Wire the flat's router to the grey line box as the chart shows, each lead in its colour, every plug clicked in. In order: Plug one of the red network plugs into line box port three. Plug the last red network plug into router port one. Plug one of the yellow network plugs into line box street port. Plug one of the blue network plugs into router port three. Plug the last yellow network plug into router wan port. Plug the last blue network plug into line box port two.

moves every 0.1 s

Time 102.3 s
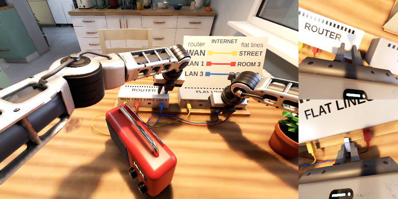C541 R571609355502591541600499496014e611546275 L514597373486591540599511509021e467539306

R500501507
R501501507
R501501507
R501501507
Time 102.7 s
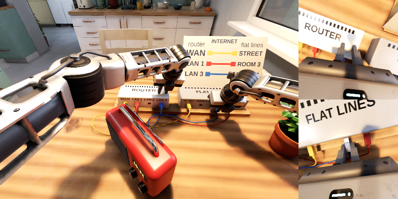C541 R571609357502591541600499496014e610546277 L514597373486591540599511509021e467539307

R501501508
R501501508501500500500
R501501508
R501501510
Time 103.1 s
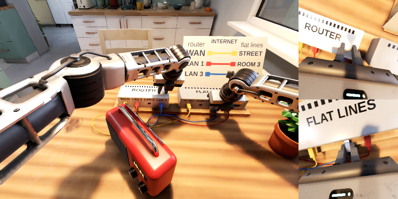C541 R571609358502591540600499496014e609546278 L514597374486591540599511509022e467540307

R501501510
hold
hold
R500501503
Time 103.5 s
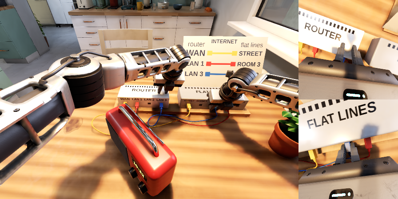C541 R571609359502591541600499496014e608546278 L514597374486591540599511509021e467540307

R500501502
hold
R500501502
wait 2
R500501501500500500513 L500504500
R500499500 L500497500
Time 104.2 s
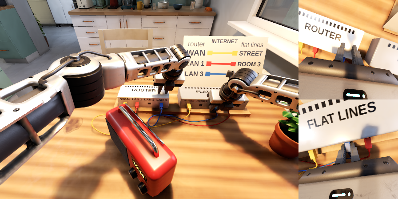C541 R571609359502591541600499496014e609546277 L514597373486591539599511509022e467539306

R500490497 L500484499
R500479493 L500469496
R500465490e506492496 L499459488e488475504
R501453490e511480491 L499455480
